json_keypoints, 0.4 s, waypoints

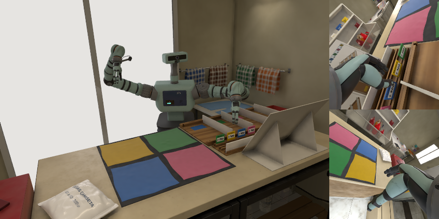R 441 -332 348, 0 0 -100, 100 0 0, 81, tips 13 -10 103, 18 89 104, 3 90 105. L 571 362 110, -1 0 -100, -100 7 1, 24, tips 12 -21 105, 18 -57 106, 4 -57 106. Base. Camera 1800 81 589, -95 -9 -31, -8 100 -5
{"right": {"points": [441.3, -332.4, 467.8, 391.1, -332.2, 347.7, 491.7, -332.2, 347.8], "thumb": [12.6, -10.4, 103.3], "index": [17.8, 89.0, 104.3], "middle": [3.4, 89.6, 105.3]}, "left": {"points": [571.5, 362.4, 230.5, 548.6, 363.7, 110.7, 592.4, 360.5, 110.3], "thumb": [12.4, -20.9, 104.8], "index": [18.2, -57.4, 105.7], "middle": [3.8, -57.4, 105.6]}, "base": [0.0, 0.0, 0.000]}

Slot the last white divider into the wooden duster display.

{"right": {"points": [441.3, -332.4, 467.8, 391.0, -332.1, 347.8, 491.6, -332.1, 347.8]}, "left": {"points": [651.2, 406.0, 208.7, 629.9, 397.3, 88.9, 670.5, 414.9, 88.6], "thumb": [12.5, -20.7, 104.7], "index": [18.2, -57.9, 105.0], "middle": [3.9, -57.4, 105.7]}, "base": [0.1, -0.2, 0.000]}
